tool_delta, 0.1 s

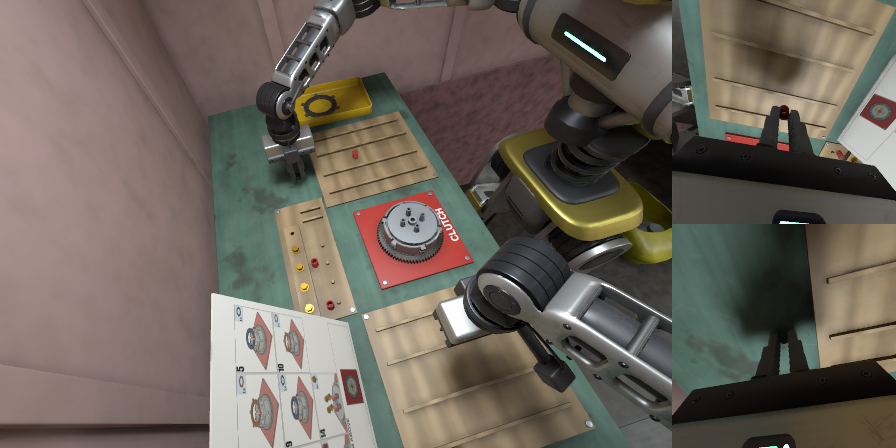R -153 578 537, 0 100 0, 96 0 26, 13. L 149 497 117, 0 100 0, -96 0 -27, 14. Base. Camera 599, -8 84 54, 100 9 0

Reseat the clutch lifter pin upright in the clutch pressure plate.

R499501491500500500496 L500500500500500500494 B500500500
